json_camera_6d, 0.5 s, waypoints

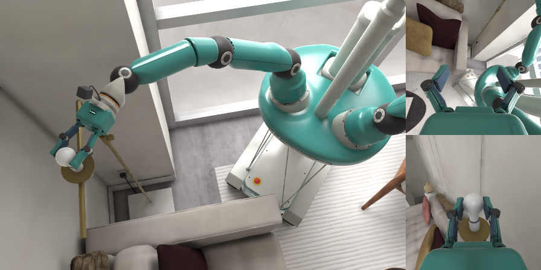R -300 47 714, -46 80 -40, -89 -41 19, 40. L 522 135 733, -79 14 59, -16 -99 3, 96. Camera 2063, -1 -40 -91
{"right": {"position": [-0.300, 0.047, 0.714], "rotation": [0.011, -0.440, -0.898, -0.890, -0.414, 0.192], "gripper": 0.040}, "left": {"position": [0.522, 0.135, 0.733], "rotation": [-0.590, 0.071, -0.804, -0.157, -0.987, 0.028], "gripper": 0.096}}

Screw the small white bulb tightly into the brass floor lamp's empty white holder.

{"right": {"position": [-0.301, 0.048, 0.712], "rotation": [0.021, -0.430, -0.902, -0.671, -0.675, 0.306], "gripper": 0.031}, "left": {"position": [0.521, 0.135, 0.733], "rotation": [-0.590, 0.072, -0.804, -0.157, -0.987, 0.026], "gripper": 0.096}}
